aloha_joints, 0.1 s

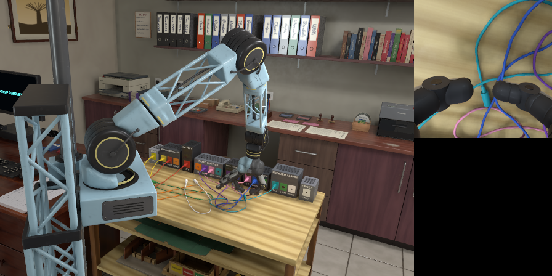R joints -1 53 28 102 -32 36 -97, 660 265 861, -7 5 -100, -81 58 8, 20, tips 0 -23 158, 30 125 157, 0 20 160, -30 124 157. Torso joints 585. Base. Camera -9 -986 1565, 33 89 -31, 94 -34 4
[-0.025, 0.928, 0.487, 1.777, -0.561, 0.622, -1.698, 0.13, 0.000, -0.023, 0.158, 0.030, 0.125, 0.157, 0.000, 0.020, 0.160, -0.030, 0.124, 0.157, 0.585, 0.000, 0.000, 0.000]

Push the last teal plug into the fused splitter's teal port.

[-0.019, 0.948, 0.481, 1.784, -0.587, 0.604, -1.729, 0.09, 0.000, -0.020, 0.157, 0.030, 0.124, 0.158, 0.000, 0.017, 0.159, -0.030, 0.123, 0.158, 0.585, 0.000, 0.000, 0.000]
